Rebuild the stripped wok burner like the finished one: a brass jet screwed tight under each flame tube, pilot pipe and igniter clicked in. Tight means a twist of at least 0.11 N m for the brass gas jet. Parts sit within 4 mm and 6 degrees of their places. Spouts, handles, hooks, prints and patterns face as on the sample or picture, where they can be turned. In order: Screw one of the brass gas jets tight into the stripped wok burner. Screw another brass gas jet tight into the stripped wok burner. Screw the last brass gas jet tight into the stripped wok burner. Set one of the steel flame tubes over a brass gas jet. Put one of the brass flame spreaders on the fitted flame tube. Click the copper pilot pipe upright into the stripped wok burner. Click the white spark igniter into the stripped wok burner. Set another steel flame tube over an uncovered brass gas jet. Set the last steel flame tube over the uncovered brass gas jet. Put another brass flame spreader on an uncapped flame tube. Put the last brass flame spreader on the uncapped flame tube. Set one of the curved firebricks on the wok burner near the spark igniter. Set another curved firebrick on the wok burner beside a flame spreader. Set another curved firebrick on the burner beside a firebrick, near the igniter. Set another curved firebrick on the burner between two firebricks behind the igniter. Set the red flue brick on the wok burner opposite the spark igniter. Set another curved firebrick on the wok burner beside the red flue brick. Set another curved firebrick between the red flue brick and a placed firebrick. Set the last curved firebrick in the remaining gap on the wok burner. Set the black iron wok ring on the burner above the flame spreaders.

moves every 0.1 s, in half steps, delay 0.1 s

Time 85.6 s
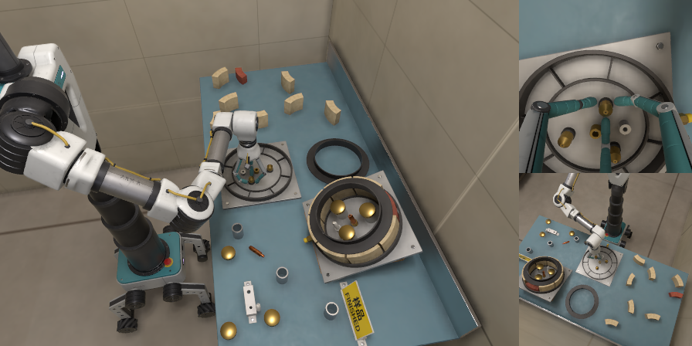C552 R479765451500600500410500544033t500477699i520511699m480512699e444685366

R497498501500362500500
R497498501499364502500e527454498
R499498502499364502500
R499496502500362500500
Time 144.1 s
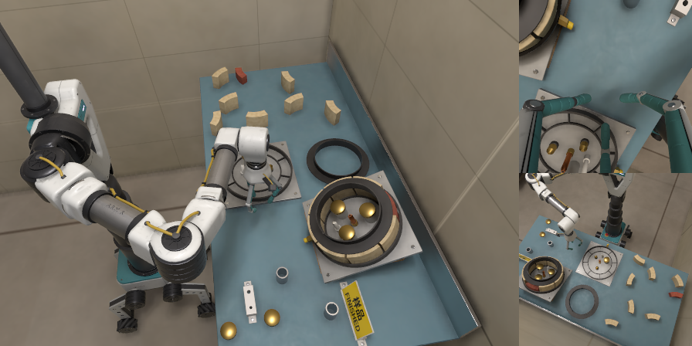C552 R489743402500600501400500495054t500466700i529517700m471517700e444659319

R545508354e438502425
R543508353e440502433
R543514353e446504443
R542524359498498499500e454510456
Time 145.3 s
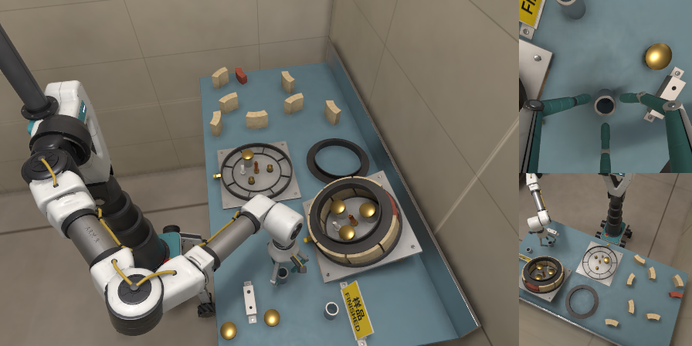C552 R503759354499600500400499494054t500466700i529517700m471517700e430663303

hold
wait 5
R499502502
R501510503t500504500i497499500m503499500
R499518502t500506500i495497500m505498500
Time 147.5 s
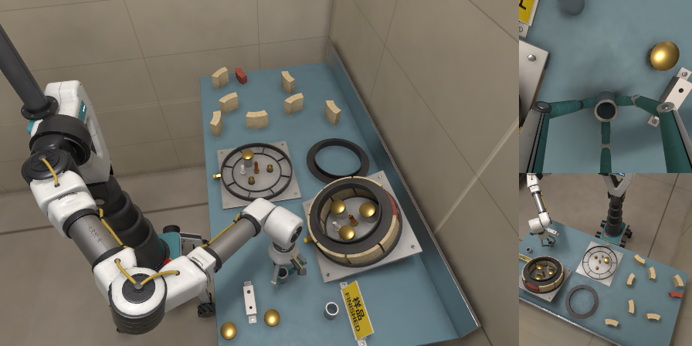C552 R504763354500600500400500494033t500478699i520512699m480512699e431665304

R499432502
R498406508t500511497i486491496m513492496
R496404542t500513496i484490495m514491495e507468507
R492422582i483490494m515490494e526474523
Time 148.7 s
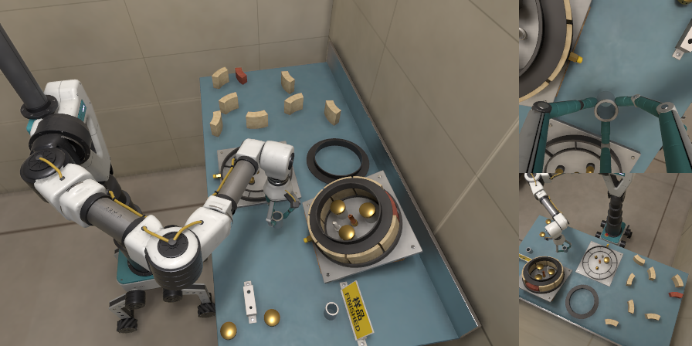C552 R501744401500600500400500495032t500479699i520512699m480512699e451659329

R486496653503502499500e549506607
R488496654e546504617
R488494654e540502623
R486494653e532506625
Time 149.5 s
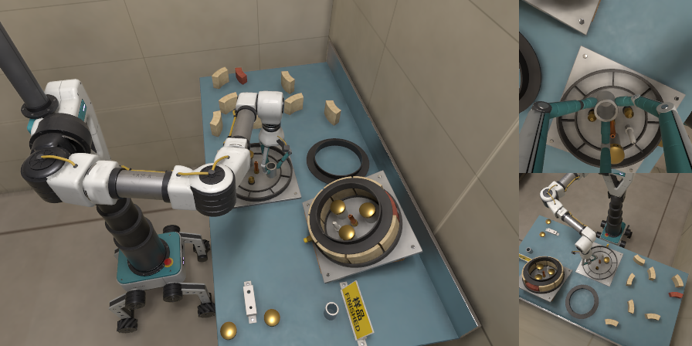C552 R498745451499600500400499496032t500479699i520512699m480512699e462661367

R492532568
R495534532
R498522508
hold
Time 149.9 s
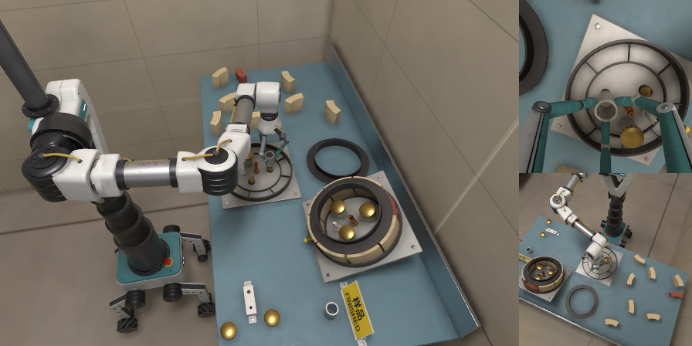C552 R497750465500600500400500496032t500479699i520512699m480512699e463665380

R498498499500500500500
hold
hold
hold
R498508503497500501500
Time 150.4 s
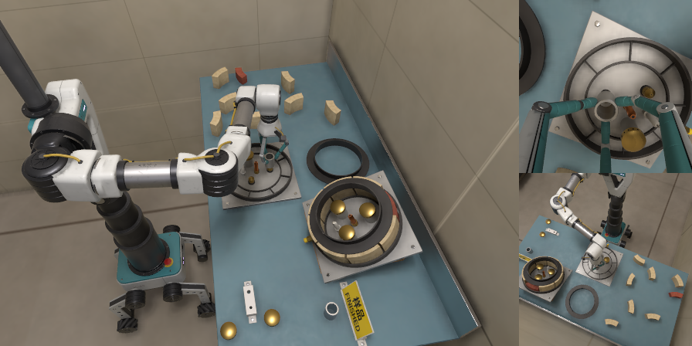C552 R497751465500600500400500496032t500479699i520512699m480512699e463665380

R500520504t500512497i484489494m516491494
R498534503497500501500
R499538502e497518512
R497536501e498514511
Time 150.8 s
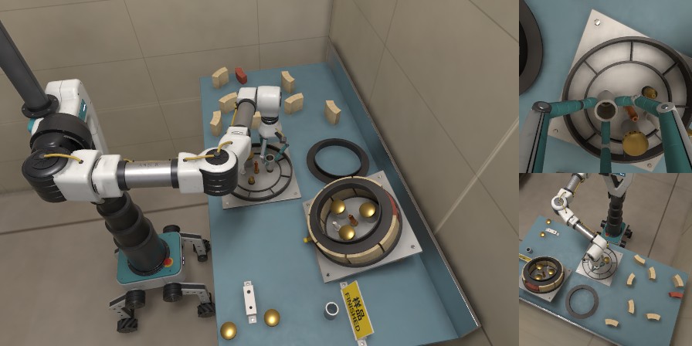C552 R497755465499600499400499497032t500478699i520511699m481512699e462668382

R497526501e499510509
R496514502e498510503
hold
Rm514490495
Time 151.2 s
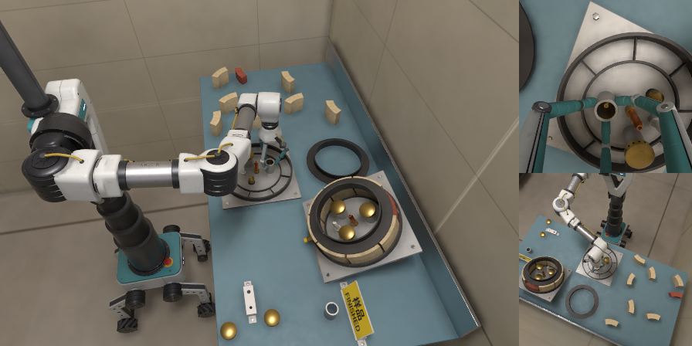C552 R497760465499600499400499496032t500478699i521511699m481512699e462669383

hold
hold
Rt500506499i492495498m507495498
Rt500501500i500500501m501500500
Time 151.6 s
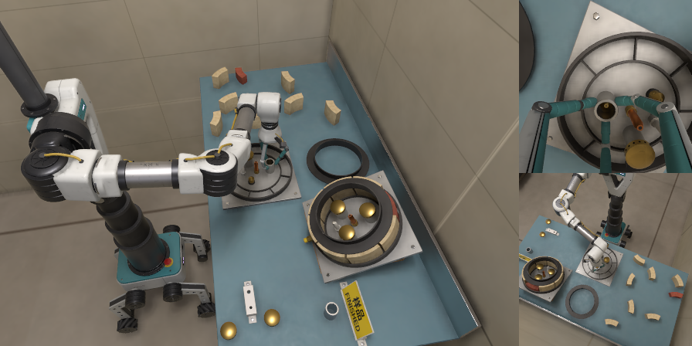C552 R497760465499600499400499496033t500478700i521512700m480512699e462669383

Rt500499500i501500500m499501500
Rt500498500i501501500m499501500
Rt500498500i502501500m498501500
Rt500497500i502501500m498501500
Rt500493500i505503500m494503500
Rm496502500
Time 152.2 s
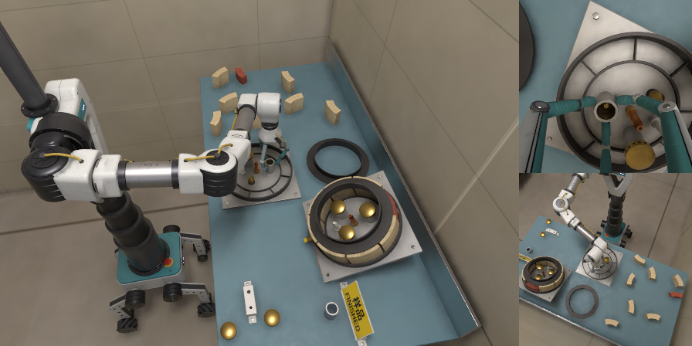C552 R497760465499600499400499496042t500473700i524514700m476514699e462670383

Rm497501500
hold
R499490502
R499476502500502500500
R499450497500506500500
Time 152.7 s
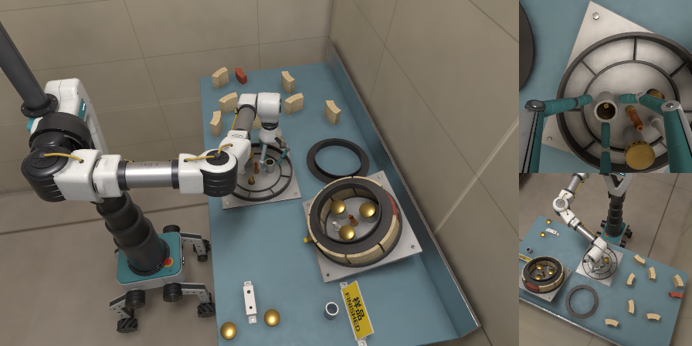C552 R497760465499600499400499497049t500469700i527516700m474515699e462669383

R501418491500510500500
R508400467498514499500
R518402432498520499500e505446438
R530426394500524500500t500498500i502501500m497501500e500456404
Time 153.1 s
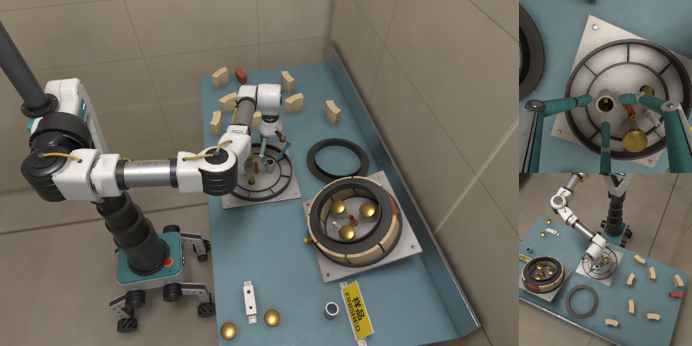C552 R498749463499600499400499501049t500469700i527516700m474515699e463664380

R536458368500526500500e496474392
R541482356500524500500t500498500m498501500e487490384
R540494354500524500500e482498388
R540498354500524500500e478500395
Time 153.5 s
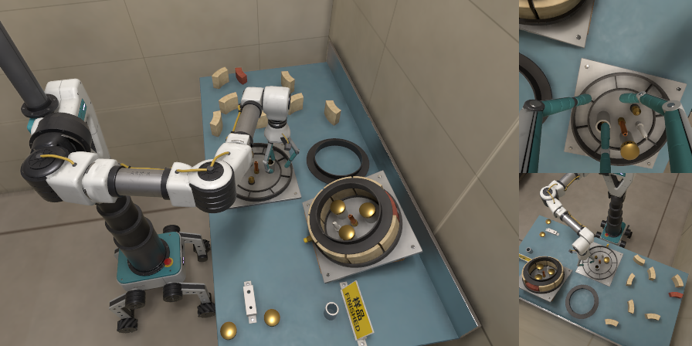C552 R505739439500600499402500518054t500467700i529517700m471516699e461658357

R540500354499524502500e473500402
R542498355499524502500e469500406
R542498355500524500500e467500412
R543498353498524499500
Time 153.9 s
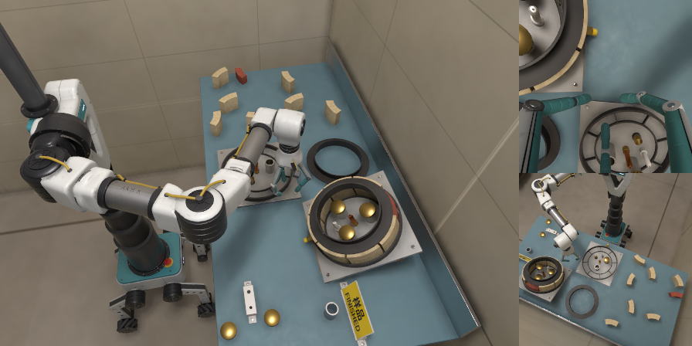C552 R513740414499600500405499532054t500467700i529517700m471516699e456658340

R541498352498522499500
R540498354498522499500
R540498354500524500500e468502441
R540498354500524500500e470500449
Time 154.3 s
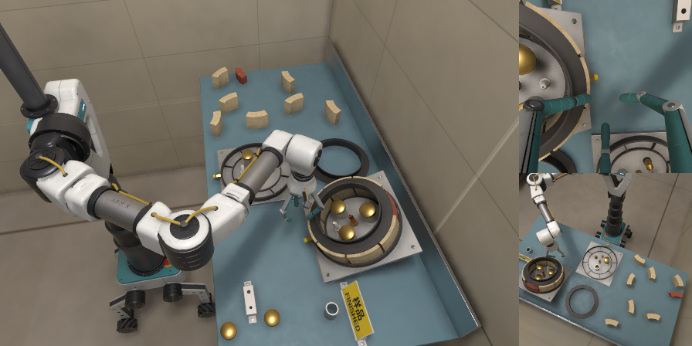C552 R519740391499600500410499543054t500467700i529517700m471516699e451658330

R543496353498524499500e474500458
R543496353498524499500e479502469
R541498352498524499500e482504475
R540498354498524499500e489504484
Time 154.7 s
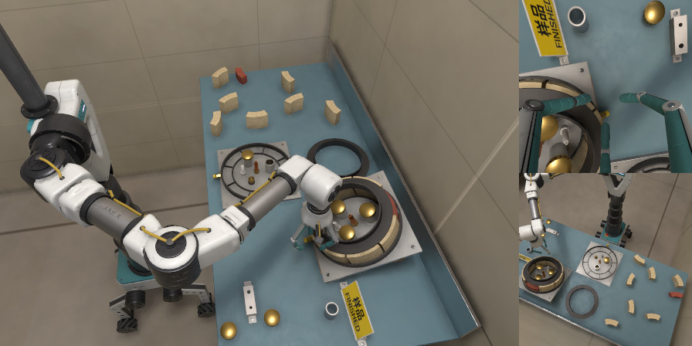C552 R527740365499600500417499556054t500467700i529517700m471516699e446658321

R540500354498524499500e493506493
R540510362498524499500e501512505
R535532378500524500500e514522520
R526558408498522499500e518534528
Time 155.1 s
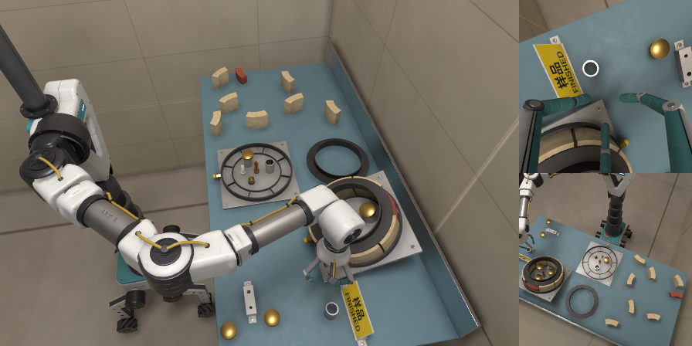C552 R535741336499600501427499569054t500467700i529517700m471516699e445659320

R515578441498518499500e516542528
R504580470498514499500e514542527
R500566488498510499500
R498542496
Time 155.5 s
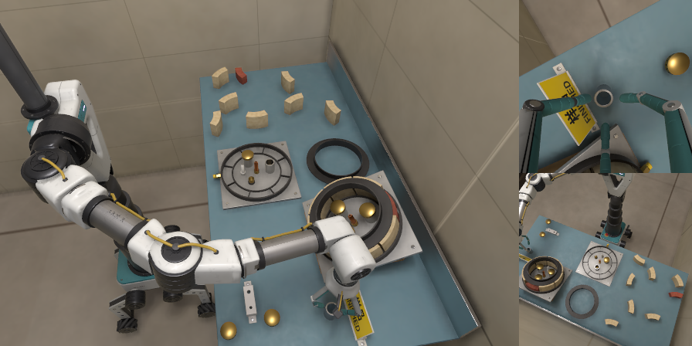C552 R538754326499600501435499576054t500467700i529517700m471516699e447666324

hold
R495504504
hold
hold
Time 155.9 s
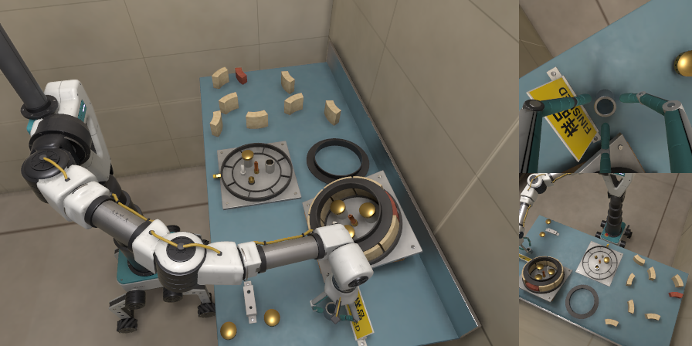C552 R538758325499600500436499577054t500467700i529517700m471516699e447667324

hold
R496504502499502497500
R496512502t500503500i497498500m502499500
R496518502t500505500i495497500m504498500
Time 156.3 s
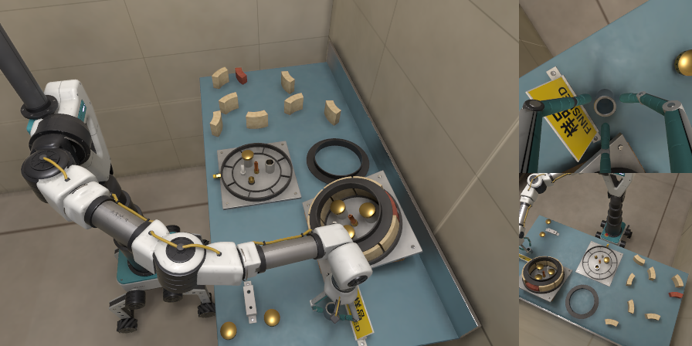C552 R538760326500600500437500577053t500467700i529516700m471516699e447667324

R498518503t500505500i495497500m504498500
R498514503t500505500i495497500m504498500
R496508502t500505500i495497500m504498500
Rt500505500i495497500m504498500
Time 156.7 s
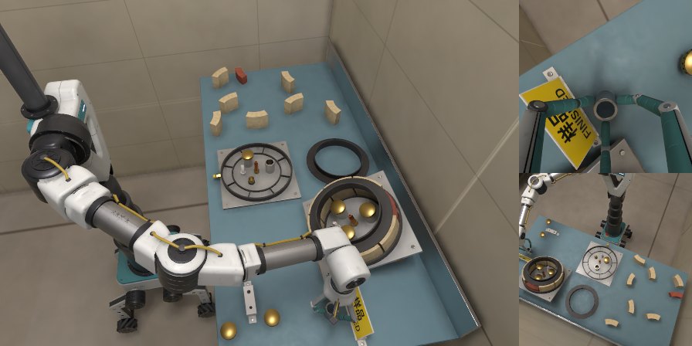C552 R539763326500600500437500577041t500473700i523513700m476514699e447669324

Rt500505500i495497500m504498500
Rt500501500i499500499m504498500
Rt500502500i497498499m501499500
Rt500507498i491495497m507496498
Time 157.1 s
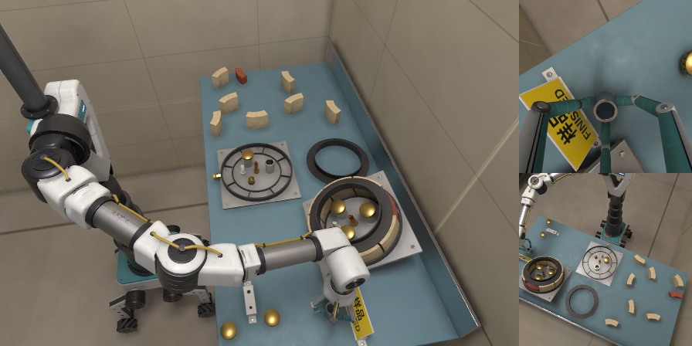C552 R539763326500600500437500577036t500476700i521512700m479512700e447669325

Rt500511497i486492496m511494497
Rm511494496
R496494502t500509497
R496482502i488492496
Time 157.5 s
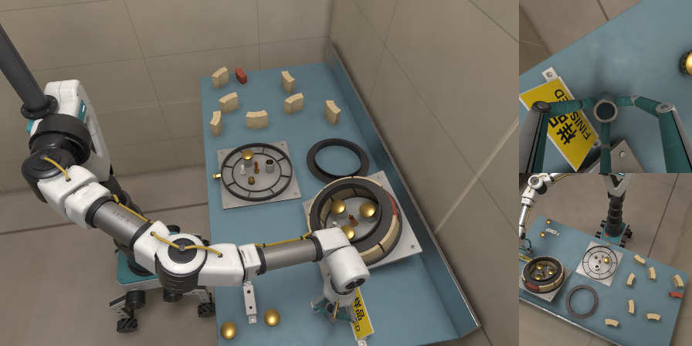C552 R539763326500600500437500577034t500477699i520512700m480512699e447669325

R496464502
R496430502500504500500i487491496m511493497
R492402509500506500500t500510497i485491495m513492496
R479396539500510500500t500512497i483490494m514491495e487454476
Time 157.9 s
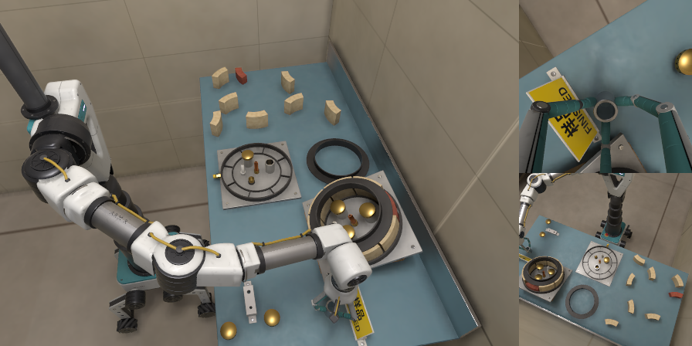C552 R539757326500600500438500578033t500477699i520512700m480512699e447667323

R461410575500514500500m515491495e478458468
R445442609500514500500e481474470
R435470629500514500500i483489494e481486477
R431490636500514500500e491496488
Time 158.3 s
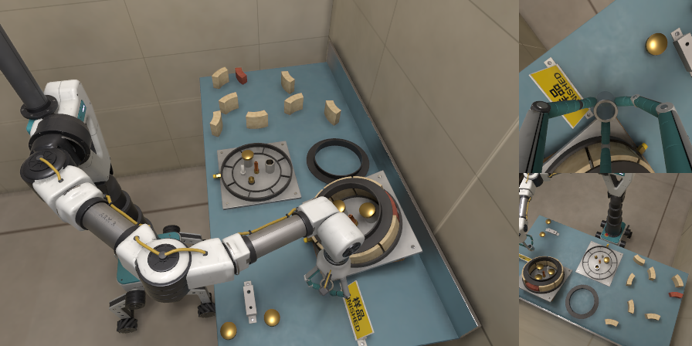C552 R532743339501600500444501583033t500478699i520512700m480512699e443660317

R431494640502516501500e500498500
R429496639502516501500e504500505
R429494639502516501500e512500515
R429496639502514501500e519502523
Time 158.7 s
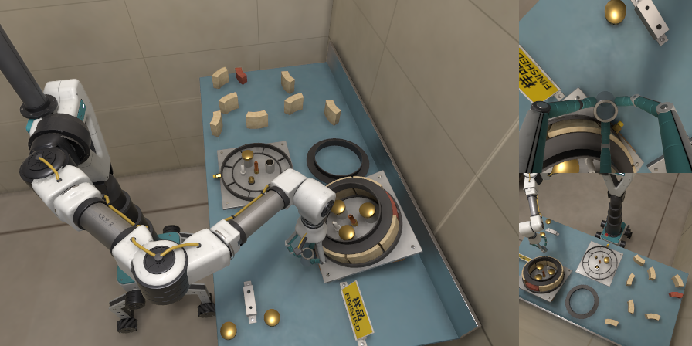C552 R519743366501600500453501588033t500477699i520511700m480512699e442659316

R431494640502514501500e523502531
R430494642502514501500e528502538
R431494640502514501500e531504545
R429494639502514501500e533504550
